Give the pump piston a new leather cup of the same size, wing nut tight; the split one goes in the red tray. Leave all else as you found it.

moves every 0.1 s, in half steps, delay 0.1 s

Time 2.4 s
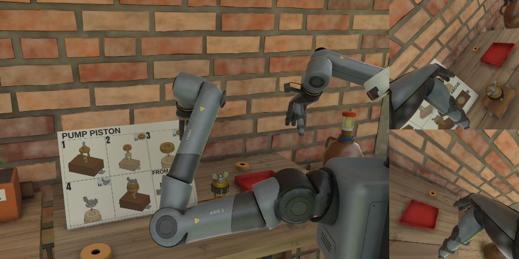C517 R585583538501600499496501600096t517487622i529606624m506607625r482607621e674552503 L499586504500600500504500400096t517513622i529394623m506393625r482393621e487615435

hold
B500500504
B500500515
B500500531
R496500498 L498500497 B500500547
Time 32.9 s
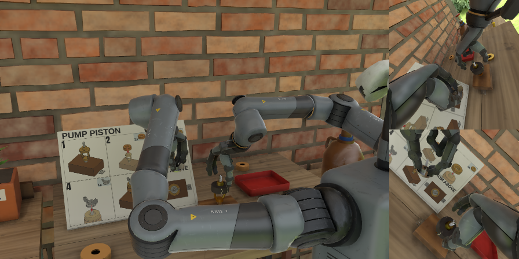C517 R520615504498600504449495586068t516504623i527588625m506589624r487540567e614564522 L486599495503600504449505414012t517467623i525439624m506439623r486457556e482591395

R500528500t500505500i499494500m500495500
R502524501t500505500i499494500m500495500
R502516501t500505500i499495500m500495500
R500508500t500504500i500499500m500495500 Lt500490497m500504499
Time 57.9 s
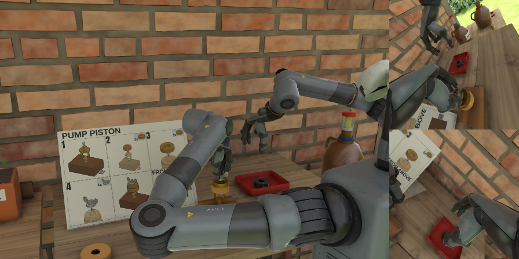C517 R551599537499600504448496586060t517508624i527585625m506585625r487540566e652562530 L520610504503600505449505414028t517476624i526430625m506432624r487458558e481596403

Lt500504500r500501505
Lr500501504
Lr500501503
L502496504497500501500
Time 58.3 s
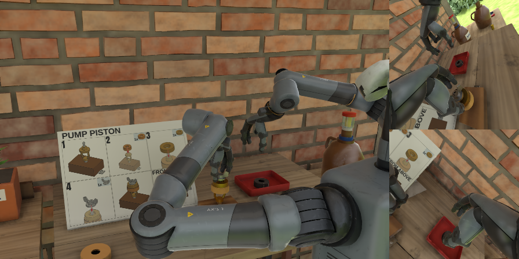C517 R551599537499600504448496586060t517508624i527585625m506585625r487540566e652562530 L520610504503600505449506414049t517486624i526421625m506421625r487459565e481596403

L504494508495500504500
L505492511495500504500
L504494512495500504500
L495496516496500502500
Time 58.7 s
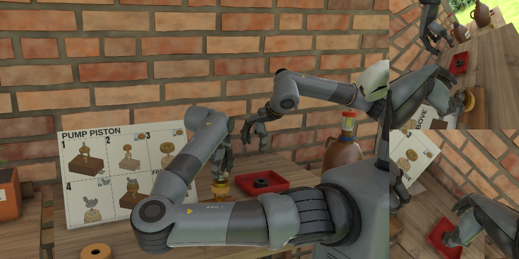C517 R551599537499600504448496586060t517508624i527585625m506585625r487540566e652562530 L521609506501600502449502414048t517486624i526421625m506421625r487460566e481595406

L485498519
L484500528
L492500538
L510500543
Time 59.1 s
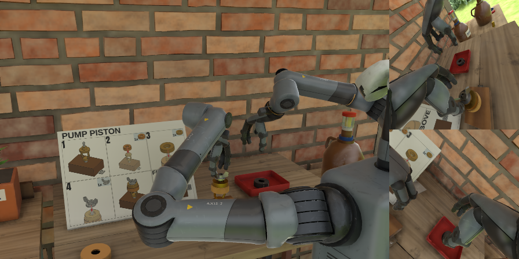C517 R551599537499600504448496586060t517508624i527585625m506585625r487540566e652562530 L518608510500600500449500414048t517486624i526421625m506421625r487460566e482595412

L528500540
L544500524t499497500
L550500504t499495500
L547500480t500494500
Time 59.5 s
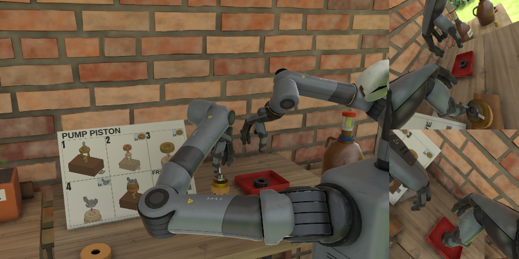C517 R551599537499600504448496585060t517508624i527585625m506585625r487540566e652562530 L523608518500600500449500414052t516489624i526421625m506421625r487460566e483596421

L537498462
L516500451t503496500
L492502447e490490443
L471500457t503502500
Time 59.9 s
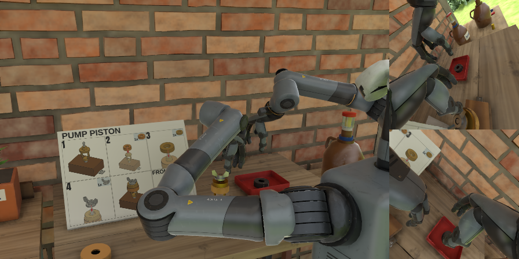C517 R551599537499600504448496586060t517508624i527585625m506585625r487540566e652562530 L530608511500600500448500414044t515482623i526421625m506421625r487460566e482596417

L455500473t502504500
R498500499 L447500496t501505500
L450502517t499506500
L467502538t498505500
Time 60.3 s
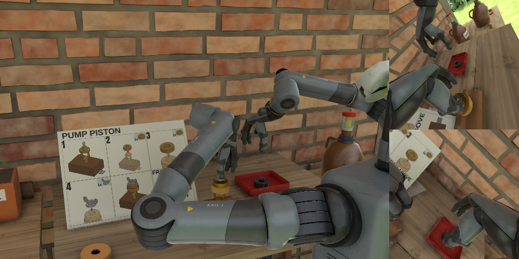C517 R551599536499600504448496586060t517508624i527585625m506585625r487540566e652562530 L522608505500600500449501414044t519482623i526421625m506421625r487460566e481595408

L486500551t497504500
R501500503 L506500549t497502500
L526500544t497500500
L543500526t497498500
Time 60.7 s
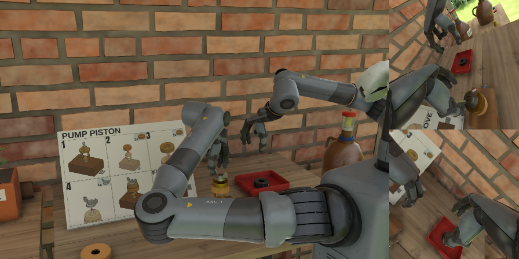C517 R551599536499600504448496585060t517508624i527585625m506585625r487540566e652562530 L518609514501600500449500414052t518489623i526421625m506421625r487460566e482596416

L552500505t498496500
L548500482t500494500
L540498464t502493500
L519500453t504493500
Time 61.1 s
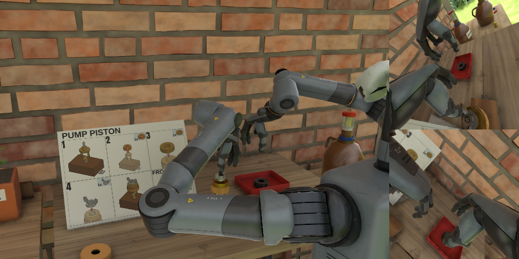C517 R551599537499600504448496585060t517508624i527585625m506585625r487540566e652562530 L528609516500600500448500414052t513490623i526421625m506421625r487460566e483596421

L496502447t505496500
L475500455
L458500470t503503501
L449502493t501504501
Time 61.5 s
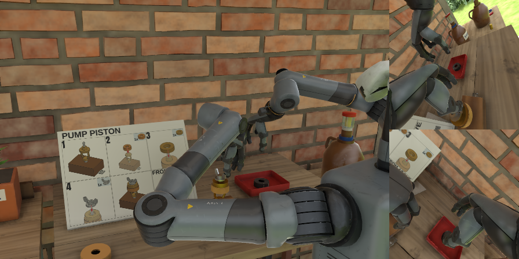C517 R551599537499600504448496586060t517508624i527585625m506585625r487540566e652562530 L528609507500600501448500414043t517480623i526421625m506421625r487460566e482596411

L450502515t500505501
L462502535t498505500
L480500549t497505500
L505500551
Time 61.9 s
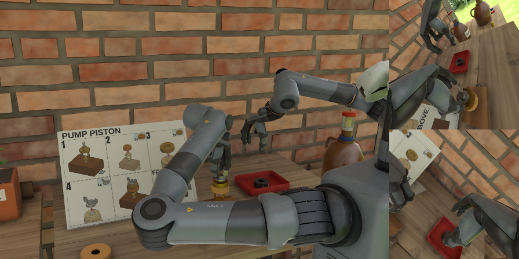C517 R551599536499600504448496586060t517508624i527585625m506585625r487540566e652562530 L518609509501600500449500414047t520485624i526421625m506421625r487460566e482596410

L525500545t497500500
L542500528
L552500508t498496499e504496519
L550500485t499494499
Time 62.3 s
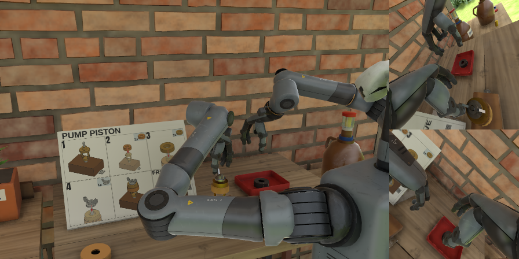C517 R551599537499600504448496585060t517508624i527585625m506585625r487540566e652562530 L522609518500600500449500414053t516491624i526421625m506421625r487460566e483597420

L541500467t501494500
L521500454t503495500
L501500448t504497500
L477500458t504500500
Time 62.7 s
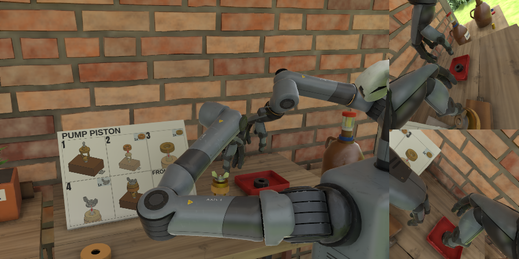C517 R551599537499600504448496586060t517508624i527585625m506585625r487540566e652562530 L530609514500600500448500414047t513485623i526421625m506421625r487460566e482596417

L461500476t503502501
L471502490t502504501
L488502497t500505501
R500500500 Lt499505500
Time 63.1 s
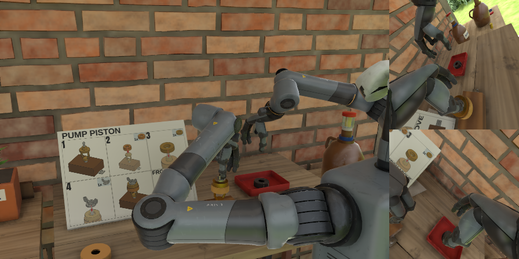C517 R551599537499600504448496586060t517508624i527585625m506585625r487540566e652562530 L525609506500600500449500414044t519482624i526421625m506421625r487460566e481596409

Lt498505500
L494500501t497505500
L476500503
R500500500 L461500508t497504500
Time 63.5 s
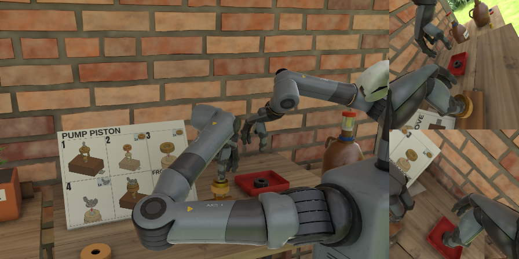C517 R551599537499600504448496586060t517508624i527585625m506585625r487540566e652562530 L524609506500600500449500414047t519485624i526421625m506421625r487460566e481596409

L465500525
L479500543t497502499
L500500550
L522502546t497498500
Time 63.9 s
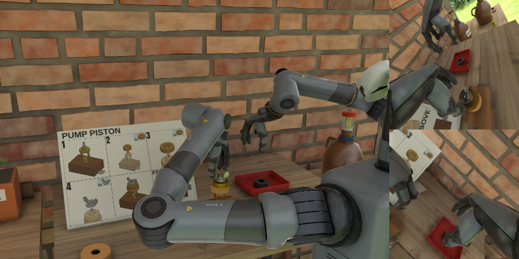C517 R551599536499600504448496585060t517508624i527585625m506585625r487540566e652562530 L518609511501600500449500414052t518489624i526421625m506421625r487460566e482596413

L541500529t498496500
L550500511t499495500
L549500487t501494500
L543500468t502493500
